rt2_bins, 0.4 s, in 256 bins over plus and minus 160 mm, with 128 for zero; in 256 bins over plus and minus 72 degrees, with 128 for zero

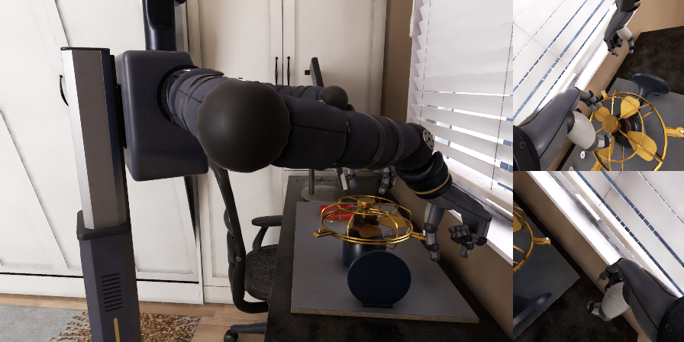R 430 -542 165, 1 -1 -100, 97 -26 1, 25, tips 15 19 124, 15 74 125, 7 44 74, -10 40 66, -21 39 60. L 468 -289 219, 0 0 -100, -48 88 0, 56, tips 15 -11 124, 23 -83 125, 7 -82 125, -10 -40 66, -21 -39 60. Base. Camera -117 -932 454, 41 88 -23, 91 -42 -2

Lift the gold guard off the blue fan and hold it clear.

0 129 129 129 128 128 128 190 128 128 128 128 128 128 128 128 128 128 128 128 128 128 128 129 130 123 128 128 128 105 128 128 128 128 128 128 128 128 128 128 128 128 128 128 128 128 128 128
